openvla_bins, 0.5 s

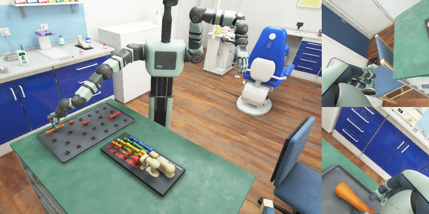R -622 115 1156, -19 90 38, -76 -38 52, 13, tips 12 22 104, 13 57 106, 5 37 62, -8 34 55. L 399 -204 1038, -5 84 54, -4 -54 84, 81, tips 13 10 103, 18 -89 104, 3 -89 105, -11 -90 102. Base. Camera 796, 5 -84 -54

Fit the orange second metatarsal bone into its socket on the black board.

127 135 132 128 128 128 41 128 128 128 128 128 128 128 128 128 128 128 128 128 128 128 128 128 128 255 128 128 128 128 128 128 128 128 128 128 128 128 128 128 128
